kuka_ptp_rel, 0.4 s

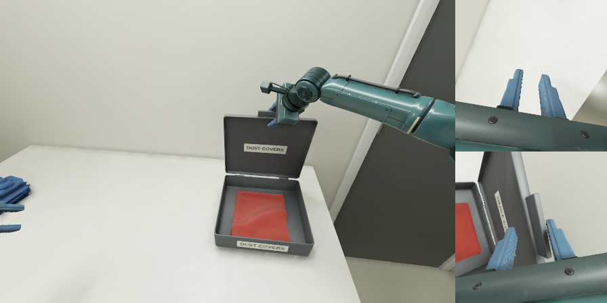R joints 94 48 -90 81 70 -53 -39, 681 -282 1166, 71 9 -70, 70 -24 68, 42. L joints -3 72 19 125 90 -72 -67, 419 316 1144, 51 -42 -75, -83 0 -56, 24. Torso joints 502. Base. Head -11 34. Camera 116 -18 1448, 81 -16 -57, -20 -98 0

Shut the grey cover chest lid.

R: PTP_REL {A1 0.39, A2 2.02, A3 -0.20, A4 6.26, A5 -2.35, A6 -3.25, A7 4.95}
